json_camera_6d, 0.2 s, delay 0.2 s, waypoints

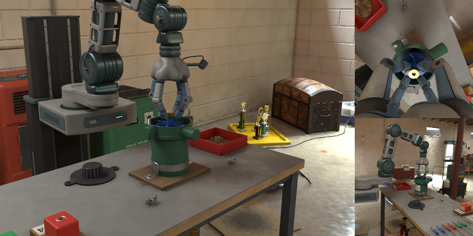R -21 -19 1164, 0 96 26, -56 22 -80, 34, tips 0 -26 157, 27 0 158, 0 27 157, -26 0 158. Base. Camera 486, 0 -96 -27
{"arm": {"position": [-0.021, -0.019, 1.164], "rotation": [0.826, 0.152, -0.543, -0.564, 0.215, -0.797], "gripper": 0.034, "thumb": [0.000, -0.026, 0.157], "index": [0.027, 0.000, 0.158], "middle": [0.000, 0.027, 0.157], "ring": [-0.026, 0.000, 0.158]}, "base": [0.000, 0.000, 0.000]}

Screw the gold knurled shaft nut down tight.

{"arm": {"position": [-0.021, -0.020, 1.164], "rotation": [0.954, -0.080, 0.290, 0.301, 0.254, -0.919], "gripper": 0.034, "thumb": [0.000, -0.027, 0.157], "index": [0.027, 0.000, 0.158], "middle": [0.000, 0.026, 0.157], "ring": [-0.027, 0.000, 0.158]}, "base": [0.000, 0.000, 0.000]}
